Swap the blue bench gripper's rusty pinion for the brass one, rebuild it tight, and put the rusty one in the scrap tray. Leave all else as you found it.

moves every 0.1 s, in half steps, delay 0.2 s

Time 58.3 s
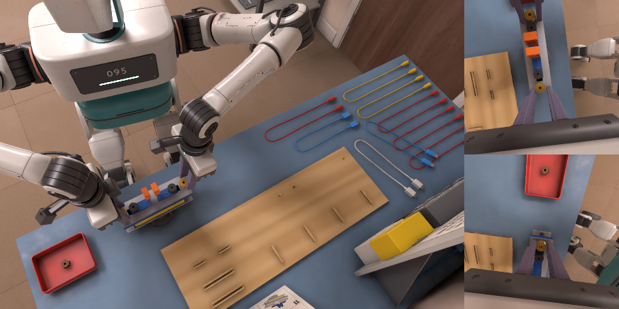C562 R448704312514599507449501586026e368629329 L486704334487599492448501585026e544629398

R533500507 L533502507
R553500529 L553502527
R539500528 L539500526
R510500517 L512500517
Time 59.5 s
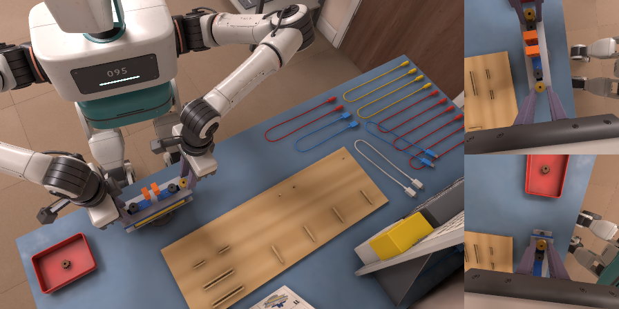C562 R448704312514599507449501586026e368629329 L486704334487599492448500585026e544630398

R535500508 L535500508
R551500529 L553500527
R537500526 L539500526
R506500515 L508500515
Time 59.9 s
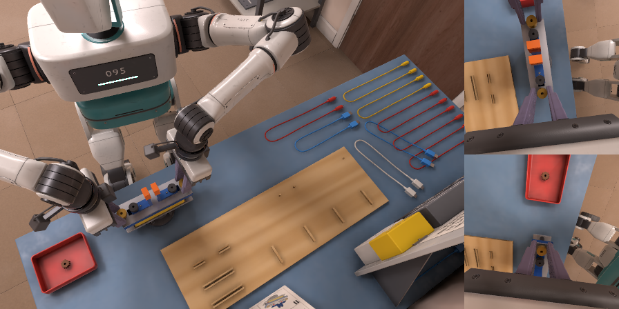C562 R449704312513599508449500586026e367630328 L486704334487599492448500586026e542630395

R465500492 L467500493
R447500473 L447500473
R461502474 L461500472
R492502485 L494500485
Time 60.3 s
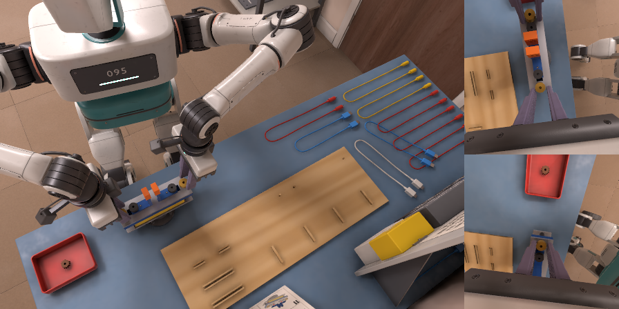C562 R448704312514599507449501586026e368630329 L486704334487599492448500585026e544630398

R533500507e532492501 L533500509e518502522
R553500529e547486503 L553500527e535504545
R537498528e526490503 L539500526e528502535
R506500515e496494502 L508502515
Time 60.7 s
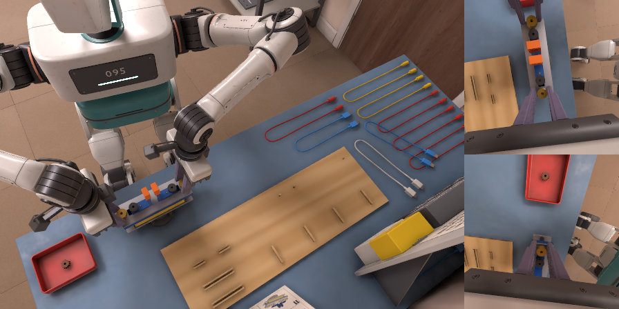C562 R448704312513599508449499586026e367630328 L486704334487599492448500586026e542630395

R467500491e468502501 L467500493
R447500473e454510501 L447500473
R459500474e474508499 L461500474
R492500485 L494500485
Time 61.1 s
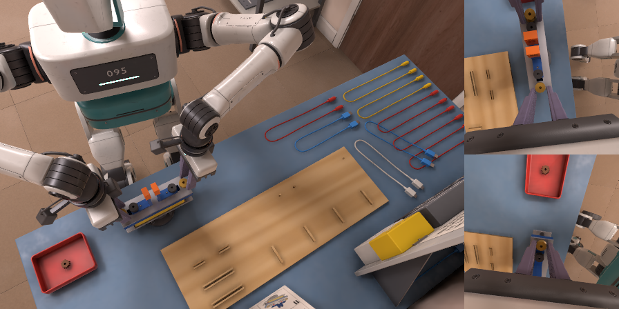C562 R448704312514599508449501586026e368629329 L486704334487599492448500585026e544629398

R533500507 L533500507
R551502527 L551500527
R539500528 L539500526
R506500515 L508500515
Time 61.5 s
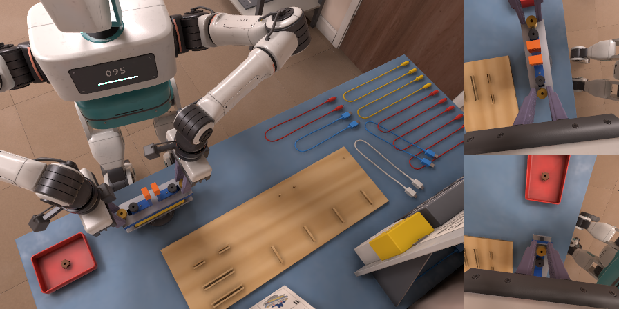C562 R448704311513599508449500586026e367630328 L486704334487599492448500586026e542629395

R467500491 L467500493
R447500473 L447500473
R461502474 L463500474
R492502485 L495500486
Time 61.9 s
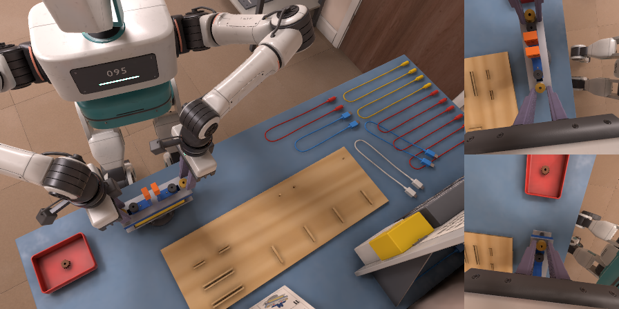C562 R448704312514599507449501586026e368630328 L486704334487599492448501585026e544630398

R533500509e532492501 L533500507e518502522
R551500529e545486503 L551500527e535504543
R537498526e526490503 L539500526
R506498515 L508500515
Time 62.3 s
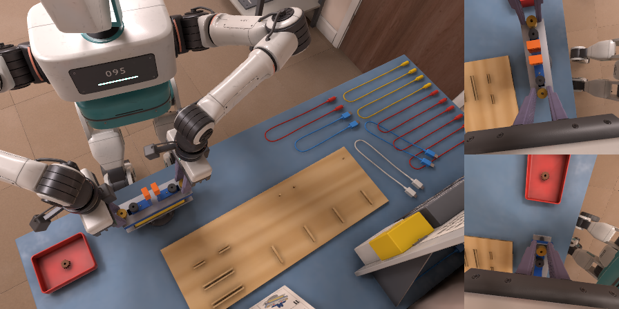C562 R449705312513599508449500586026e367630328 L486704334487599492449500586026e542630395

R467500491 L467500493
R447500473 L447500473
R459502474 L461502474
R488502481 L490500483
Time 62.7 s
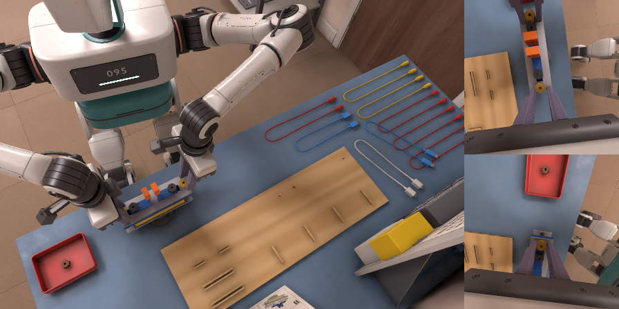C562 R448704312514599507449501586026e368629329 L486704334487599492448501585026e544630398

L505500491
R504500498 L504500496
hold
hold
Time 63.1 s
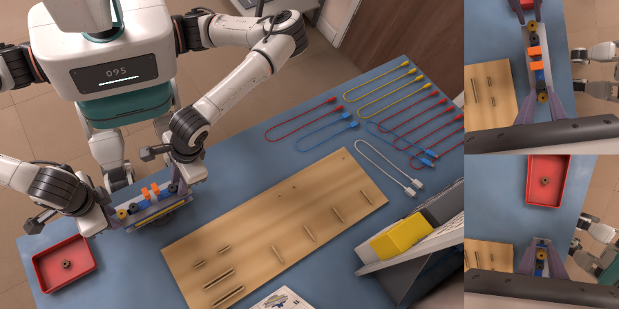C562 R445705309513599508449500586026e365631328 L482704331487599493448500586026e540630393

R530500517 L532500513
R552500533e542488502 L555500528
R539500530e527488505 L541500528
R506500515 L506500515
R465500492 L465500492e478486482
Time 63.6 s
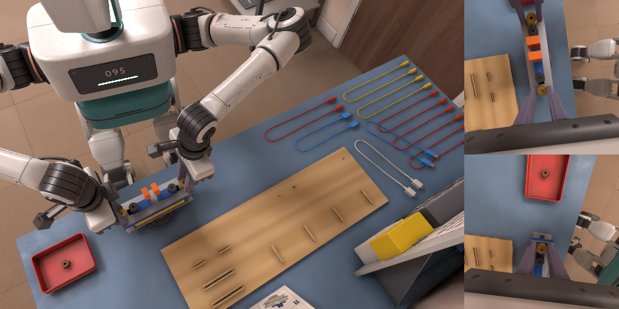C562 R450705313513599508448500586026e370630328 L488704335487599492449500586026e544631397

R447500473 L449500473
R461500474 L461500474
R490500485 L492500485
R531500507 L531500507
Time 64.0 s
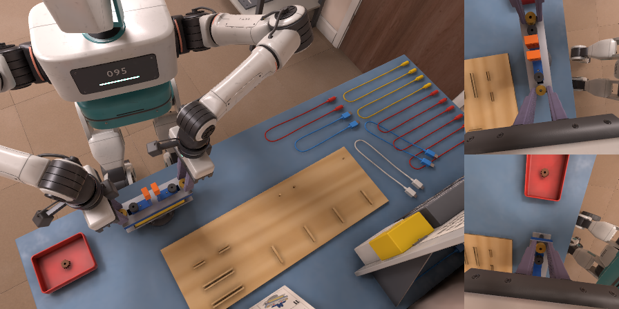C562 R447705311514599507449501586026e366630329 L485704333488599492448501585026e541629395

R551500529 L553500527
R539500528 L539500526
R506500515 L508500515
R465500492 L467500493
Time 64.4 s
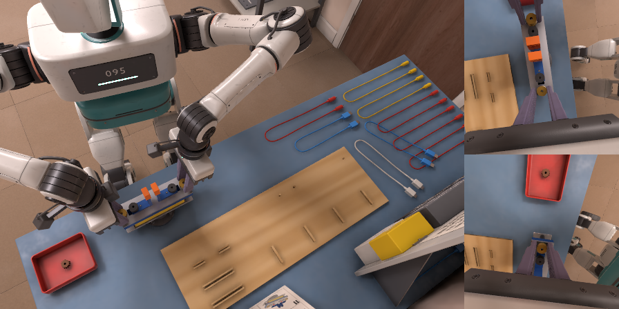C562 R450705312513599508449500586026e370630328 L488704335487599492448500586026e544630398

R445500474e456504503 L449500473e462486462
R461502474e476502502 L461500474
R490500485 L492500485
R531498507 L533500507
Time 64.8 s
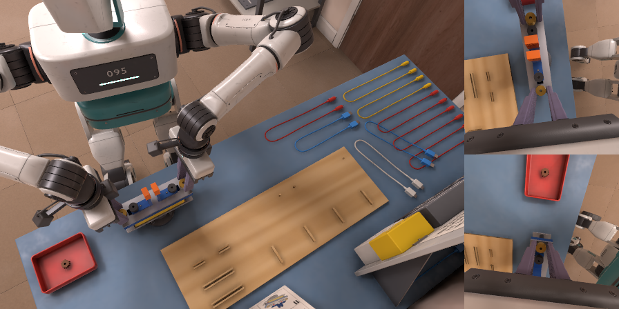C562 R447705311514599507449501586026e366630328 L484704333487599492448500585026e542629395

R551502527 L555500526
R539500528 L541500528
R510500517 L512502517
R484500498 L484500500
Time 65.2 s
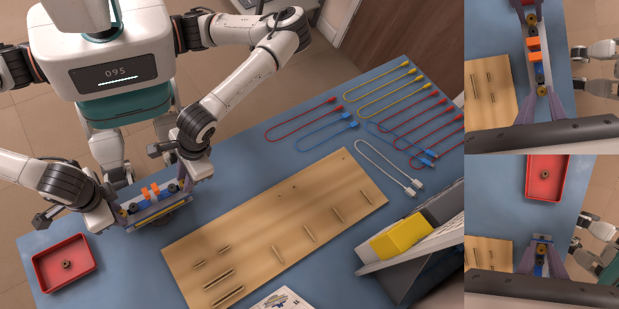C562 R450705312514599508449500586026e369630328 L487704334487599492449500586026e544630397

R474500485500500500503 L474498485500500500503
R478502486502496500500 L482500486500498500500
R491500493502486502500 L493500493500488500500
R502500498500448502500 L500500500500448500500e487474509
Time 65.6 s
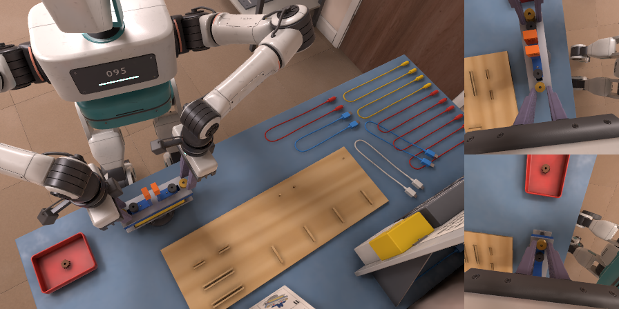C562 R449705313514599507448501586026e368630328 L487704335487599492448500586026e544630397

R504500498498408500500 L498500502500408500500
R502500498500392500500e537526484 L496500502498392500500
R502502498500398500483 L498500502498396500483
R502500500500438500500 L500500502500436500500e470468505
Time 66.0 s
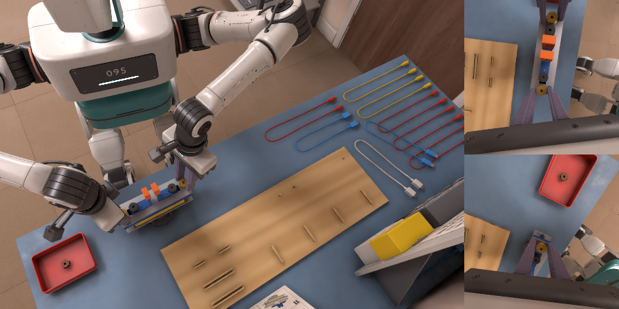C562 R449704312510599512419500559029e370634326 L486704334491599488420500560029e540625398

R500500500
R500500500498506500500 L500500498500506500500
R500500500498522500500 L500500500500522500500
R498500502500552500500 L500500500500552500500
